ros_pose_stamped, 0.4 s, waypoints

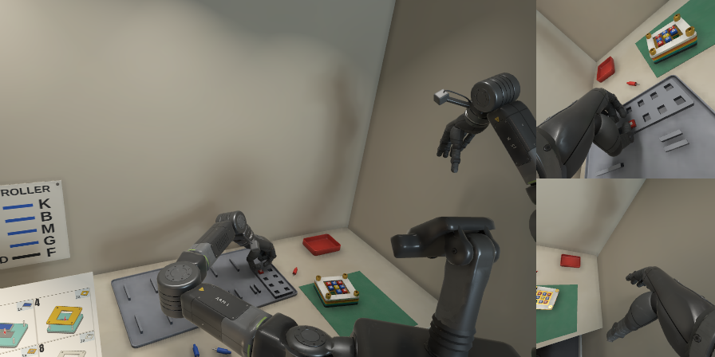R 545 -85 1294, 0 0 -100, 100 -1 0, 96, tips 15 -12 123, 21 106 124, 4 106 125, -13 107 122, -28 104 102. L 590 367 831, 4 -5 -100, -67 74 -7, 1, tips 17 -35 107, 18 -59 108, 6 -43 74, -10 -40 66, -21 -39 60. Base. Camera -459 280 1599, 92 8 -39, 14 -99 10
right_pose: {position: {x: 0.5449, y: -0.0851, z: 1.2936}, orientation: {x: 0.709, y: 0.705, z: 0.001, w: 0.001}}
right_gripper: {position: 0.0960}
right_thumb: {thumb_x: 0.0150, thumb_y: -0.0120, thumb_z: 0.1231}
right_index: {index_x: 0.0211, index_y: 0.1056, index_z: 0.1242}
right_middle: {middle_x: 0.0039, middle_y: 0.1063, middle_z: 0.1253}
right_ring: {ring_x: -0.0125, ring_y: 0.1067, ring_z: 0.1216}
right_little: {little_x: -0.0281, little_y: 0.1044, little_z: 0.1022}
left_pose: {position: {x: 0.5903, y: 0.3674, z: 0.8305}, orientation: {x: -0.361, y: 0.932, z: -0.032, w: 0.011}}
left_gripper: {position: 0.0013}
left_thumb: {thumb_x: 0.0173, thumb_y: -0.0350, thumb_z: 0.1066}
left_index: {index_x: 0.0182, index_y: -0.0593, index_z: 0.1076}
left_middle: {middle_x: 0.0059, middle_y: -0.0433, middle_z: 0.0741}
left_ring: {ring_x: -0.0096, ring_y: -0.0401, ring_z: 0.0658}
left_little: {little_x: -0.0210, little_y: -0.0390, little_z: 0.0597}
base: {forward: 0.0000, left: 0.0000, turn_left: 0.000}

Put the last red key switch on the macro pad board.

right_pose: {position: {x: 0.5449, y: -0.0851, z: 1.2935}, orientation: {x: 0.709, y: 0.705, z: 0.001, w: 0.001}}
left_pose: {position: {x: 0.5915, y: 0.3671, z: 0.8156}, orientation: {x: -0.365, y: 0.930, z: -0.033, w: 0.016}}
left_gripper: {position: 0.0012}
left_thumb: {thumb_x: 0.0173, thumb_y: -0.0353, thumb_z: 0.1066}
left_index: {index_x: 0.0181, index_y: -0.0589, index_z: 0.1079}
left_middle: {middle_x: 0.0057, middle_y: -0.0433, middle_z: 0.0743}
left_ring: {ring_x: -0.0097, ring_y: -0.0401, ring_z: 0.0654}
left_little: {little_x: -0.0208, little_y: -0.0390, little_z: 0.0597}
base: {forward: 0.0001, left: 0.0000, turn_left: 0.000}
